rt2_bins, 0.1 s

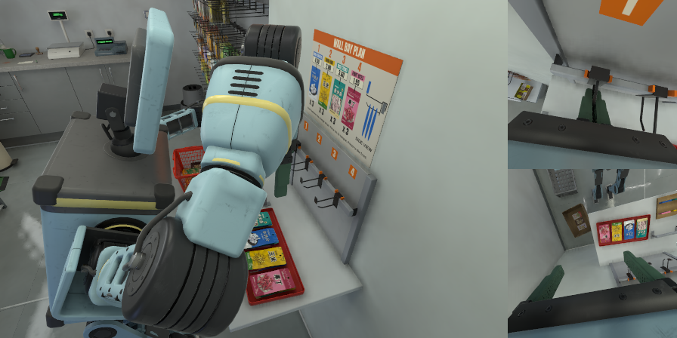R 352 -242 1372, 0 1 -100, 0 100 1, 110. L 636 254 1060, 54 1 -84, 1 -100 -1, 3. Base. Camera 207 -622 1674, 24 77 -59, 96 -29 0

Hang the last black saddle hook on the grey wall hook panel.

0 128 128 128 128 128 128 0 128 128 124 128 128 128 254 128 128 128
